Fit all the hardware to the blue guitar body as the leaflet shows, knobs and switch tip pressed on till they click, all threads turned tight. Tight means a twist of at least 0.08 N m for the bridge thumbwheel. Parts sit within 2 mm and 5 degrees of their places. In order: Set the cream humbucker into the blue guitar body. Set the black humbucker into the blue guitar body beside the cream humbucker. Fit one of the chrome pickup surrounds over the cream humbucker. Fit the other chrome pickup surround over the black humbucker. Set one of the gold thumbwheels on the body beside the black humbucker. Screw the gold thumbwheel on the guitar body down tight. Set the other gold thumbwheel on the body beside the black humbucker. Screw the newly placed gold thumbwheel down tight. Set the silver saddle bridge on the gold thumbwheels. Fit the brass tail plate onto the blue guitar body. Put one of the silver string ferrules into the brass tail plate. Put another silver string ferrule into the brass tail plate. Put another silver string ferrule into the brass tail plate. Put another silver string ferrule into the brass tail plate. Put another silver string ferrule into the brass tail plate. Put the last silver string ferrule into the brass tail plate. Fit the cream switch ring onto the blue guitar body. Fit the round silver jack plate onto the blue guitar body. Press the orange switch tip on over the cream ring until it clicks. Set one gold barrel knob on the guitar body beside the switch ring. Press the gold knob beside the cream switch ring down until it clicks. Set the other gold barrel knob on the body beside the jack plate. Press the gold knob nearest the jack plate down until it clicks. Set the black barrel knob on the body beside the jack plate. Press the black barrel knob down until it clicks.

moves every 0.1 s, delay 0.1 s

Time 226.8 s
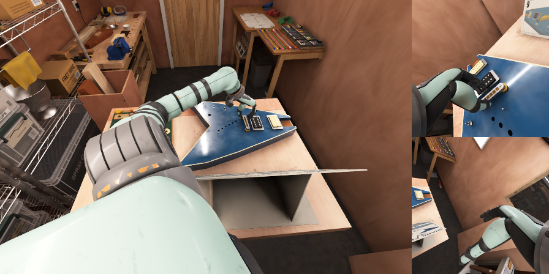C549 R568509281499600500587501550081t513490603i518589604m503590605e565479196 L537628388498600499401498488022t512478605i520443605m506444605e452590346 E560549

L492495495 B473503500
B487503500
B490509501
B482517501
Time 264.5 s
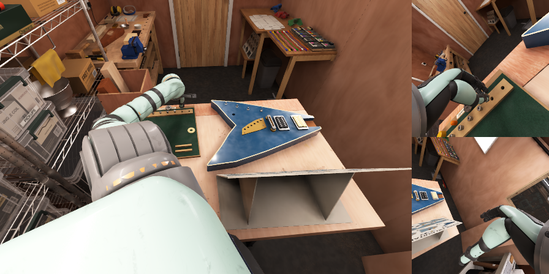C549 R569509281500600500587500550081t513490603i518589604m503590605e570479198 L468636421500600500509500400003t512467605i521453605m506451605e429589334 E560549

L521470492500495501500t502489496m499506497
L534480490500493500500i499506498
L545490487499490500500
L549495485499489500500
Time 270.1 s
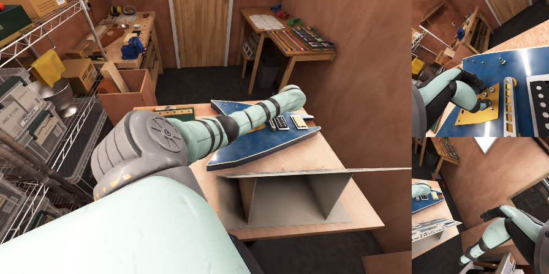C549 R568509281500600500587500550081t513490603i518589604m503590605e569479198 L556637394500600499571500429024t513479604i520442605m505442605e510594337 E560549

L499491498t501484496i499508498m500505498
L499487498t503469489i498515496m500511495
L497484499t499501501i500500501m501501501
L486481501t500500501i500500501m500501501
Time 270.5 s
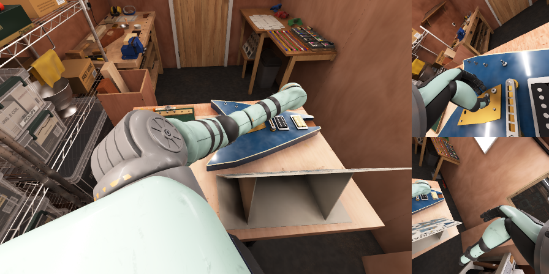C549 R568509281500600500587500550081t513490603i518589604m503590605e569479198 L556634394500600499571500429000t514461599i519451603m505450602e509594337 E560549

L473481504500501500500t498516505i501494502m500494503
L461487507500502500500
L453494508500503501500e462515505
L450497509e458512506
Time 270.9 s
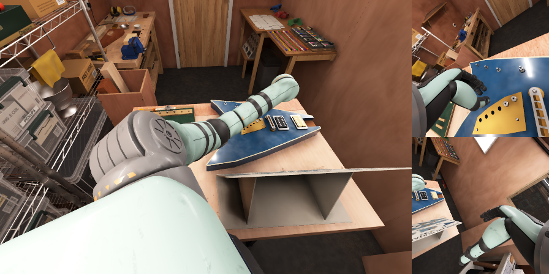C549 R568509281500600500587500550081t513490603i518589604m503590605e568479198 L543628397501600499569499428017t512475604i519446605m505445605e496601338 E560549

L450497509500502500500
L451497509500502500500
L451497509500502501500
L451497509500503501500
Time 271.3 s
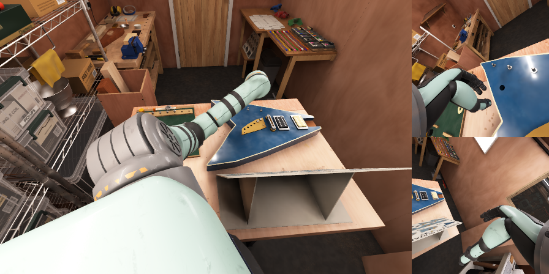C549 R569508281500600500587500550081t513490603i518589604m503590605e569479198 L522627401500600500566499425019t512477604i520445605m505445605e478604339 E560549

L451498509e453494504
L450499509500502500500
L450498509500502500500
L450498509500502500500
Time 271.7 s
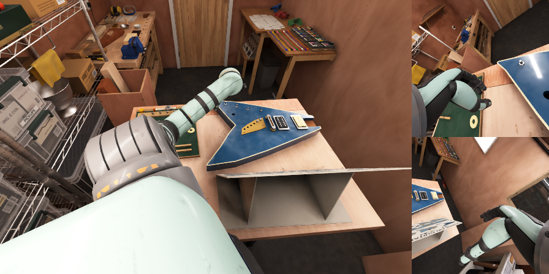C549 R569508281500600500587500550081t513490603i518589604m503590605e569479198 L500627406500600500563500423019t512477604i520445605m505445605e457601340 E560549

L451499509500503500500
L451499509
L451499509500502501500
L452499509500502501500e466484492
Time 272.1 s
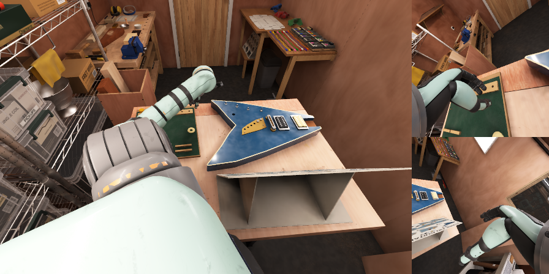C549 R569508281500600500587500550081t513490603i518589604m503590605e570479198 L478627411500600499561499421019t512477604i520445605m505445605e440596337 E560549

L455500508501502500500e469484491
L460501507501502500500
L466503506500502500500
L476508503
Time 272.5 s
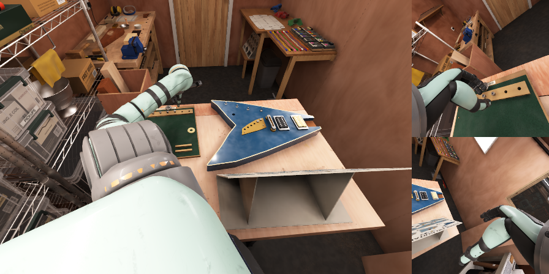C549 R569509281500600500587500550081t513490603i518589604m503590605e570479198 L460629415500600500558500418019t512477604i520445605m505445605e430590334 E560549

L485512501
L493512500
L498509499
L500504499
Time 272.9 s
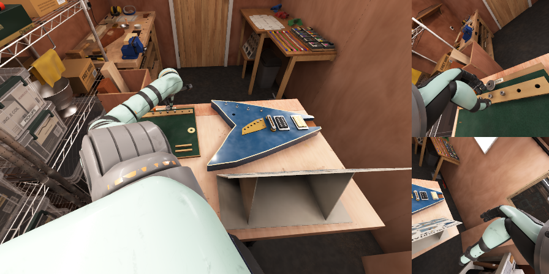C549 R569509281500600500587500550081t513490603i518589604m503590605e570479198 L454634416500600499557499418019t512477604i520445605m505445605e428591332 E560549

hold
hold
hold
L506504503
